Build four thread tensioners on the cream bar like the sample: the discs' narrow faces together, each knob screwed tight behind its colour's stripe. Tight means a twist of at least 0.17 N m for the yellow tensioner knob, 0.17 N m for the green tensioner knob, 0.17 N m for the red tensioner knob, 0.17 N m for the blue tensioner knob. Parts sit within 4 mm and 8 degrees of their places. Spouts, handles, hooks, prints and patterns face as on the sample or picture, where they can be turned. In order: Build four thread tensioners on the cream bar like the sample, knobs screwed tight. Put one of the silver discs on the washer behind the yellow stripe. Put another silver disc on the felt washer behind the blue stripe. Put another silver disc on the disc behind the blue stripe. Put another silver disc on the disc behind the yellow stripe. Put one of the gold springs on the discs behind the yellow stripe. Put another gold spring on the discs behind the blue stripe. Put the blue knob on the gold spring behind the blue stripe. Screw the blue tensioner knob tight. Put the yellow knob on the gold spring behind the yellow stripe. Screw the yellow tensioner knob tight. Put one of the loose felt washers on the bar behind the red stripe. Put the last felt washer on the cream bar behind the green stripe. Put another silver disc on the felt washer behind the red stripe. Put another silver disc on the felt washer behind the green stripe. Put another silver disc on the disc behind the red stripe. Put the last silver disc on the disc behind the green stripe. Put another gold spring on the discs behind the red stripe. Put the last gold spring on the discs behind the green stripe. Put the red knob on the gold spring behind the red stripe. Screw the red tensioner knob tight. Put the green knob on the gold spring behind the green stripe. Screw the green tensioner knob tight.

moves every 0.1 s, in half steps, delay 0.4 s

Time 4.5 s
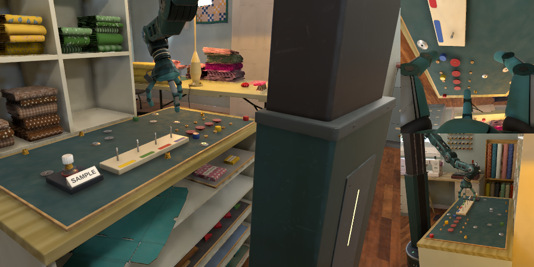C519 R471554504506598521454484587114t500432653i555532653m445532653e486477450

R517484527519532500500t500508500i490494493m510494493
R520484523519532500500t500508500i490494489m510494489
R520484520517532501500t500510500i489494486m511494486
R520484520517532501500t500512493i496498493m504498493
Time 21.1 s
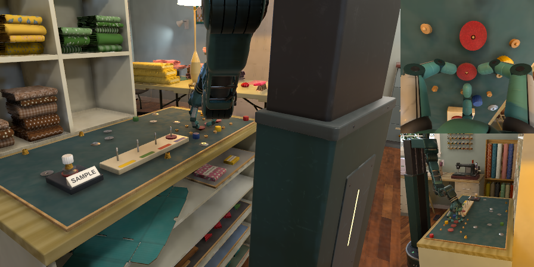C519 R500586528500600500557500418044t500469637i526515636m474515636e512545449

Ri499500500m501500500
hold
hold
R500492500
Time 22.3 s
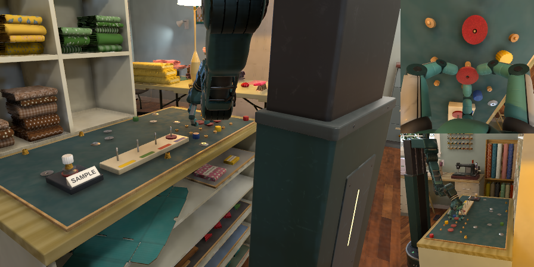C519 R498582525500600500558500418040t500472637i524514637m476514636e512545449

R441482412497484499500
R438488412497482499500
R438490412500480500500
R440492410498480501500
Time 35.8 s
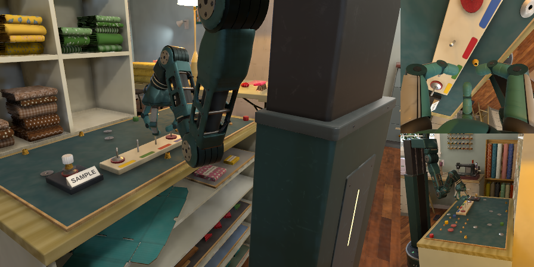C519 R470570461499600500579501438037t500473636i523513636m477513636e501565414

R576536555502528499500
R567546547502522499500
R547554532501514497500
R524554518502508499500
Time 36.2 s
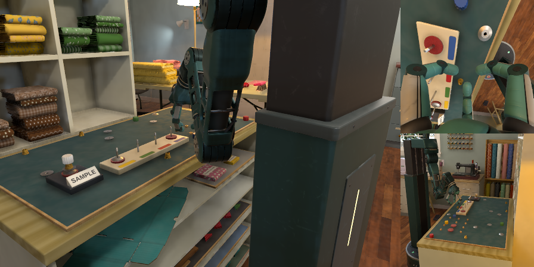C519 R489572475499600500559500420037t500473636i523513636m477513636e508565418

R509544506502504499500
R501528502
hold
hold
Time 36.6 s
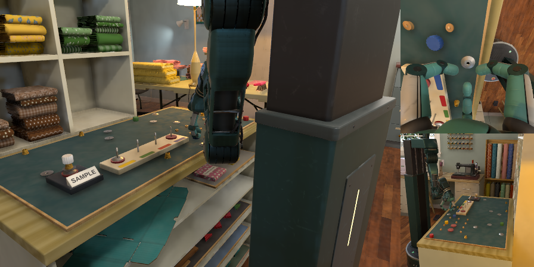C519 R502583483500600499547500412037t500473636i523513636m477513636e513565417

R500500500
hold
hold
R500510500
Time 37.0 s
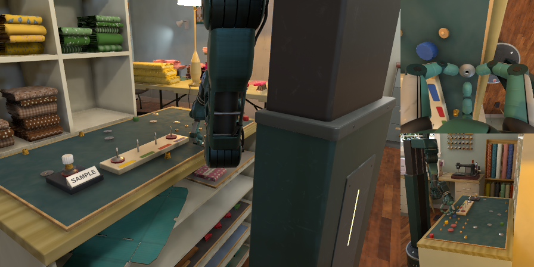C519 R503588484500600500546500411037t500473636i523513636m477513636e514567413

R500518500t500504500i498499500m502499500
R500516500t500506500i496498500m504498500
R500508500
R499504498t500504500i496498500m504498500
Ri496498500m504498500
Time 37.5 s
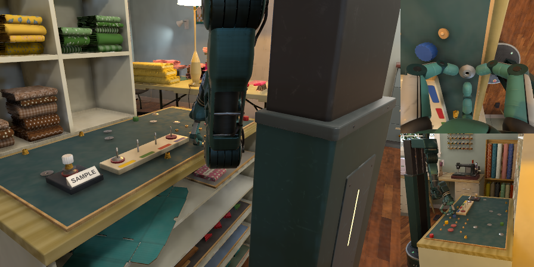C519 R503589484500600500546500411037t500473636i523513636m477513636e514567413

Rt500502501
Rt500499499i498499499m502499499
R500506500t500501498i495497497m505497497
Rt500503497i493496496m507496496
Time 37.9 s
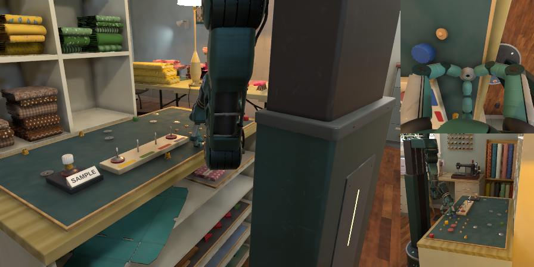C519 R503591484500600500546500411028t500479636i520511636m480511636e514567412

R500502500
R500494500
R498480501
R494460502m506496496
R488446500500496500500i494496496
R473436506500492500500
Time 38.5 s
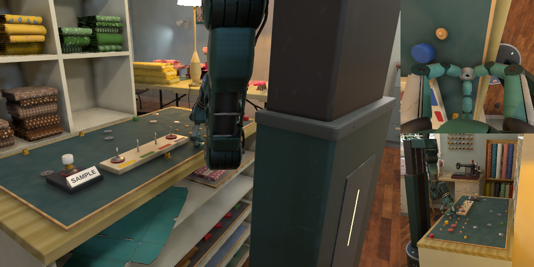C519 R503591484500600500546500411027t500478636i519511636m481511636e514567412

R454434511500488500500
R435446514500482500500
R419462515498478501500
R416478514498480501500
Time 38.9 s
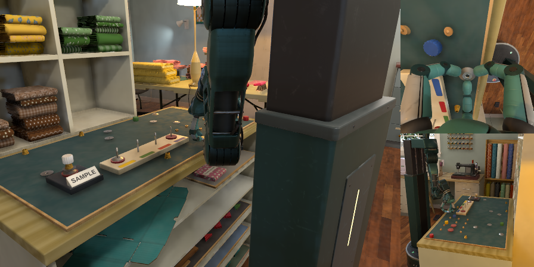C519 R501583484500600500547500412027t500478636i519511636m481511636e513566416

R423490514500482500500
R438502511500484500500
R453510509501488502500
R474518505
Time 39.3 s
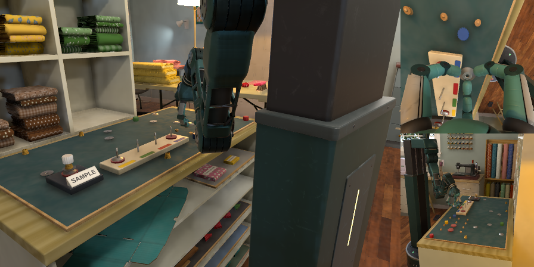C519 R488571487500600500558500419027t500478636i519511636m481511636e507561427

R492520503
R500514500500500500500
hold
hold
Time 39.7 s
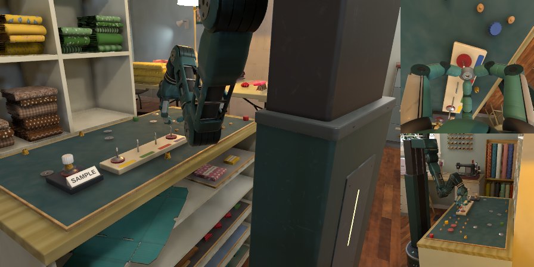C519 R474571490500600500567500426027t500478636i519511636m481511636e501558430

hold
hold
R500502500
R501504502i494495496m506495496
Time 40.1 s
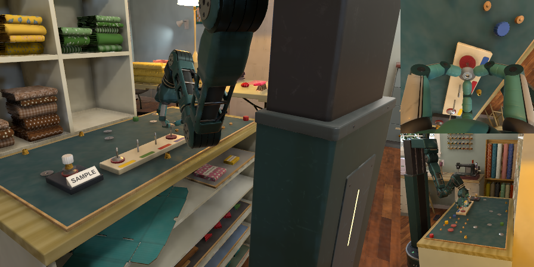C519 R473574490500600500568500426027t500478636i519511636m481511636e501559429

R501508502i494495496m506495496
R500512500i494495496m506495496
R502518499i494495496m506495495
R502522499i494495496m506495495
R500524500i494495496m506495495
R500526500i494495496m506495496
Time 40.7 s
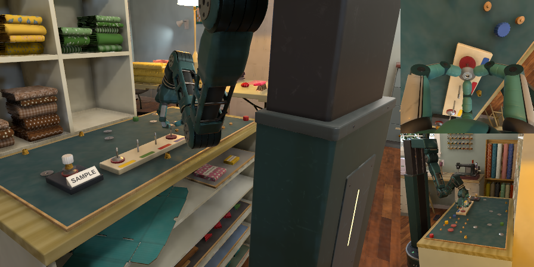C519 R473575490500600500568500426027t500478636i519511636m481511636e501559428

R500524500i494495496m506495496
R499518498t500503499i496496497m504496497
R500510500t500501500i498499499m502499499
R500506500t500499500i501500500m499500500
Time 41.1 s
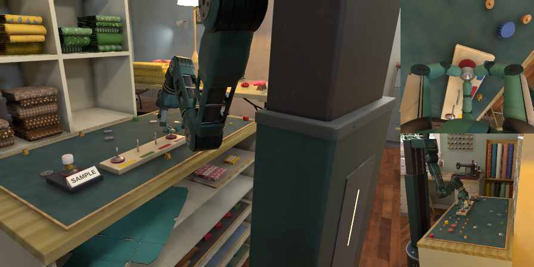C519 R473580490500600500568500426027t500478636i519511636m481511636e502560426

R500504500t500498500i501501500m499501500
Rt500497500i502501500m498501500
Rt500496500i504502500m496502500
hold
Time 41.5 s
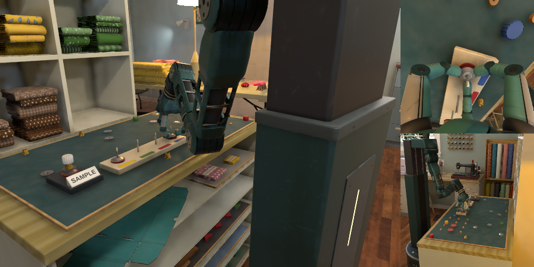C519 R473584490500600500568500426027t500478636i519511636m481511636e503561424

hold
R500484500t500499500
R496466501
R483448504500496500500
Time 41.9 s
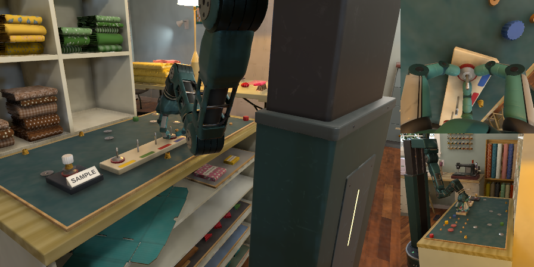C519 R473584490500600500568500426032t500475636i521512636m479512636e503562424

R467440505500492500500
R438452511500488500500
R414470515500482500500
R401488517500480500500
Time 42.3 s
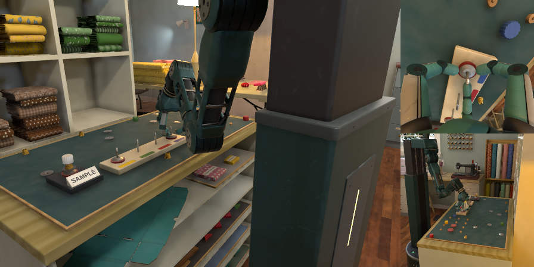C519 R473582490500600500568500426037t500473636i523513636m477513636e502561425

R397500517500482500500
R397506517500484500500
R398510519501484502500
R398516519501484502500
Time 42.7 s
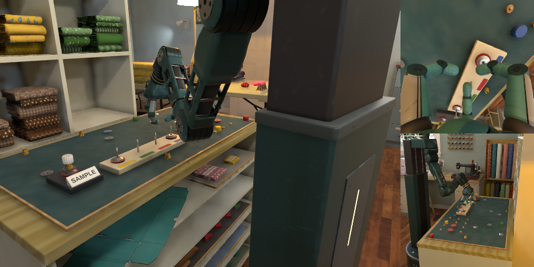C519 R460571492500600500574500433037t500473636i523513636m477513636e494554433

R399522518501484502500
R407532515501488502500
R418542513501490502500
R440548510501492502500
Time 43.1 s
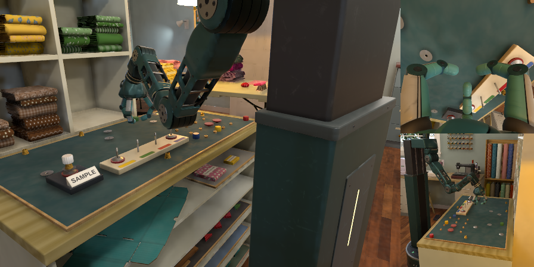C519 R437571496501600500582499443037t500473636i523513636m477513636e483546438

R462550508
R483544504502498503500
R497532502
R501518502
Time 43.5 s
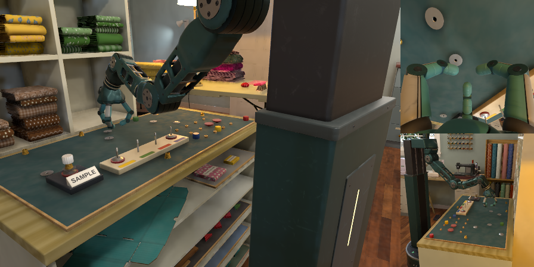C519 R417578499501600499588499452037t500473636i523513636m477513636e472536441

hold
hold
hold
hold
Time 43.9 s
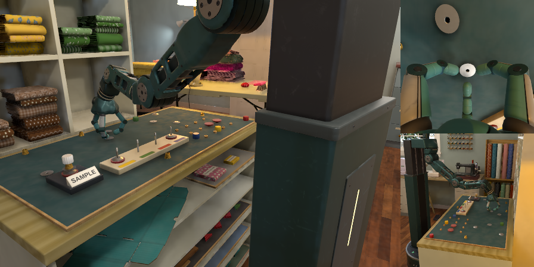C519 R412587500500600500589500454037t500473636i523513636m477513636e470534442

R500510500
R500518500t500503500i498499500m502499500
R500516500t500505500i496498500m504498500
R500510500t500505500
Rt500504500i496498500m504498500
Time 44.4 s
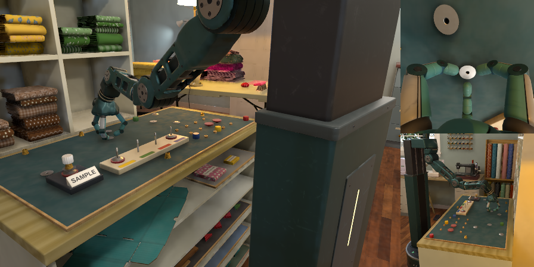C519 R412588501500600500589500454037t500473636i523513636m477513636e470534442

Rt500498500i499499500m500500501
Rt500499499i498499499m502499499
Rt500502498i495497497m505497497
Rt500504498i493496496m507496496
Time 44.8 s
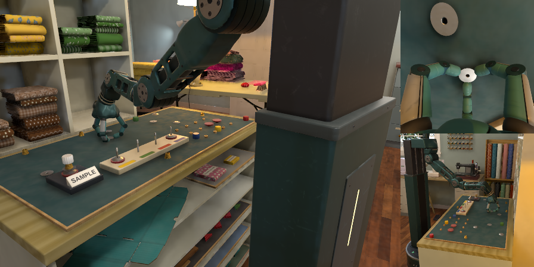C519 R412591501500600501589501454031t500477636i521512636m479512636e470534442

hold
R500502500t500504498
R502492499t500503499i496498498m504497498
R504476499
R513458498500502500500t500501500i498499500m502499500
R524444496500504500500
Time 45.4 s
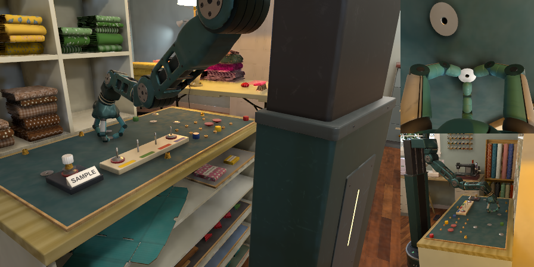C519 R412591501500600501589501454028t500478635i519511635m481511635e470534442

R547440491499506498500
R571442488499508498500
R587454484498512501500
R596466483498514501500
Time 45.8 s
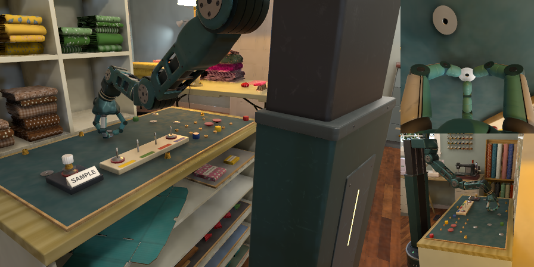C519 R413586501500600501589501453026t500478635i518510635m481511635e471535441

R601478482499514498500
R603486483498516497500
R603490483498518497500
R602494481499518498500
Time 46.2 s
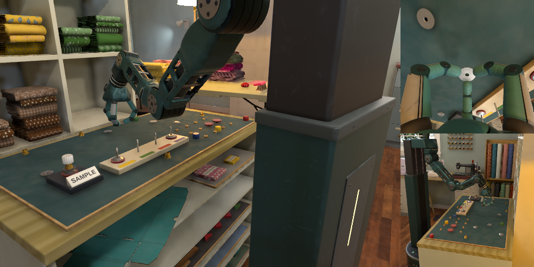C519 R424575499500600501586501449026t500478635i518510636m481511636e478542439

R599498483499518498500
R590502484499518498500
R573508488499514498500
R556512490499512498500
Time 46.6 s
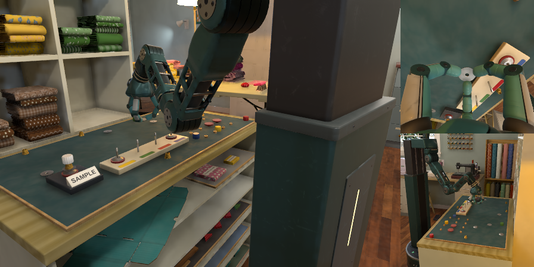C519 R449570494500600501578501438026t500478636i518510636m481511636e489551436

R533516495
R513520498
R502514499
hold
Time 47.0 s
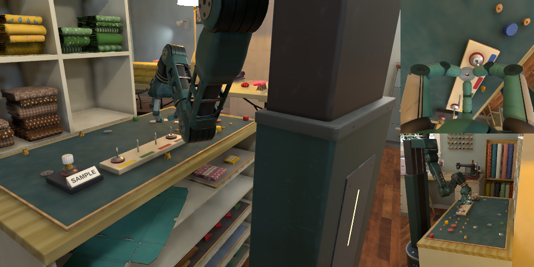C519 R468570491500600501570501429026t500478636i518510636m481511636e498557432

hold
hold
hold
R500502500
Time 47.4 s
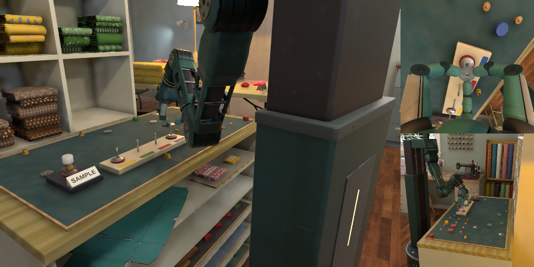C519 R473573490500600500568500427026t500478636i518510636m481511636e501559429

R500504500
R500508500
R500512500
R500522500
R500530500
R500528500m502498498
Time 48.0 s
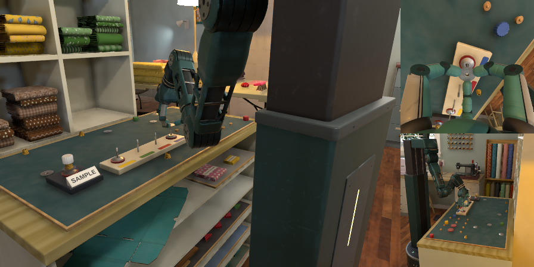C519 R473574490500600500568500427026t500478636i518510636m481511636e501559429

R500522500m502498499
R500516500i499500500m501499500
R500510500t500499500i501500500m499500500
Rt500498500i501501500m499501500
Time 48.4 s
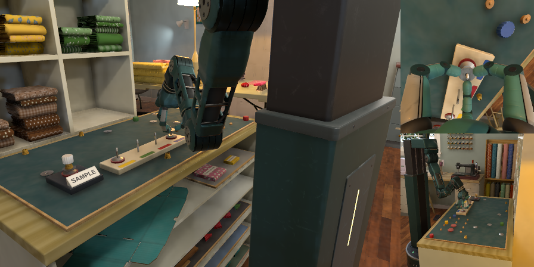C519 R473579490500600500568500427026t500478636i518510636m481511636e502560426

Rt500497500i502501500m498501500
Rt500497500i503502500m497502500
Rt500497500i504502500m496502500
Rt500497500
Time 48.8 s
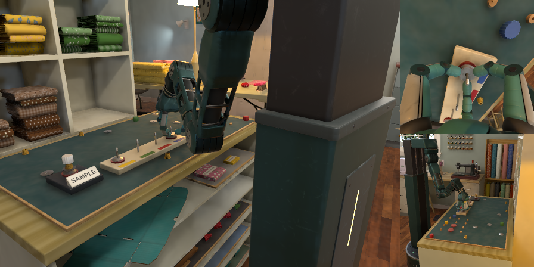C519 R473582490500600500568500427027t500478636i518511636m481511636e502561425

Ri503501500
Rt500499501m499501501
hold
hold
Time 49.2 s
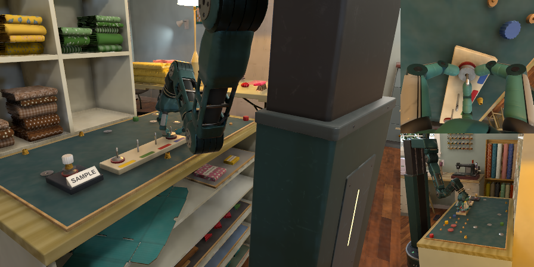C519 R473582490500600500568500427034t500474636i522513636m478513636e503561425

R500492500
R500484500i500500501
R496476498500498500500
R493472493498496501500
R484468486500488500500
R475466480500480500500
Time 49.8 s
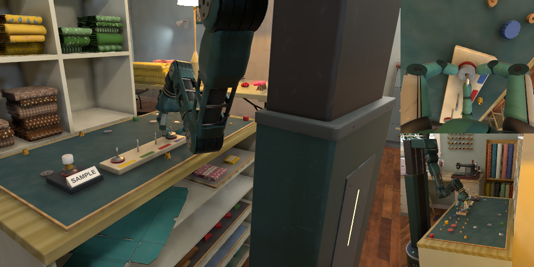C519 R473582490500600500568500427038t500473637i524514636m476514637e502561425

R463472472500474500500
R457478466500468500500
R452486462498464501500
R449492462498462501500
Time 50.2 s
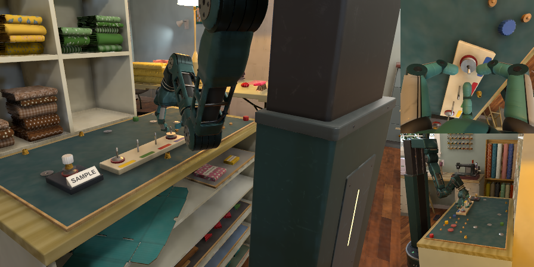C519 R471576488500600500571500430038t500473637i524514637m476514637e501559427

R449496462500462500500
R451498461500462500500
R451500461498462501500
R451502461498462501500
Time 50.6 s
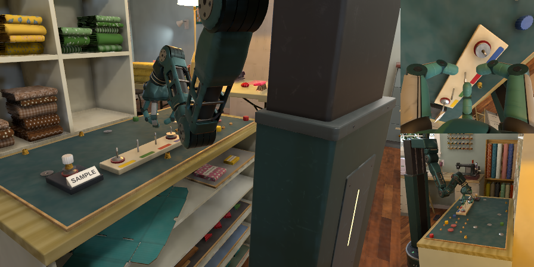C519 R462571481500600500585500448038t500473637i524514637m476514637e497558428

R451502461500462500500
R450500463500462500500
R449500462498462501500
R451502461498464501500
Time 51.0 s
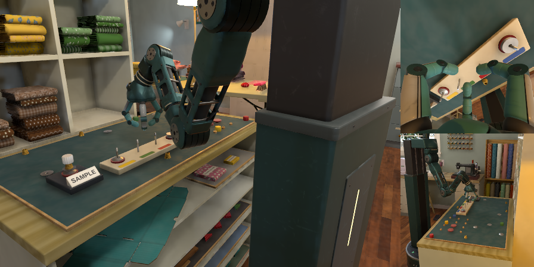C519 R451570473500600500597500475038t500473637i524514637m476514637e492558427

R451504461500464500500
R451504461500462500500
R451502461498462501500
R452504462498464501500
